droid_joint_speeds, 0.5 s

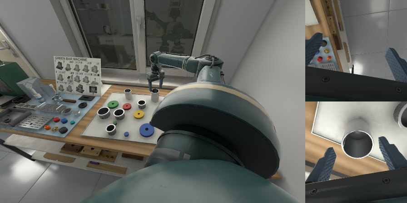R joints 56 89 -60 77 90 -86 16, 364 -622 123, 0 0 -100, 48 88 0, 75. L joints 121 13 -99 73 -60 97 -121, 479 31 352, 0 0 -100, 0 100 0, 110. Torso joints 320. Base. Head -60 40. Camera 72 -73 517, 38 -66 -64, -87 -50 0

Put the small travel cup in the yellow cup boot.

[-0.14, -0.10, -0.09, -0.11, 0.01, 0.23, -0.03, 0.32, 0.00, 0.00, 0.00, 0.00, 0.00, 0.00, 0.00, 0.00, 0.000, 0.000, 0.000, 0.000, 0.00, 0.00]
